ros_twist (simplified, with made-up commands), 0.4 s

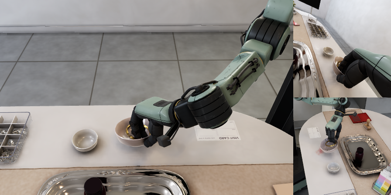R 535 425 93, 17 -1 -99, 68 -72 12, 8, tips 21 40 148, 30 70 148, 11 63 149, -14 52 68. Camera 495 883 674, 6 -73 -68, -100 -8 0

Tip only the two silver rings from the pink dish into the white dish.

twist: {linear: {x: 0.132, y: 0.051, z: 0.062}, angular: {x: 0.63, y: 0.07, z: -0.26}}
gripper: {position: 0.000}
thumb: {thumb_x: 0.000, thumb_y: 0.000, thumb_z: 0.000}
index: {index_x: 0.000, index_y: 0.000, index_z: 0.000}
middle: {middle_x: 0.000, middle_y: 0.000, middle_z: 0.000}
ring: {ring_x: 0.000, ring_y: 0.000, ring_z: 0.000}
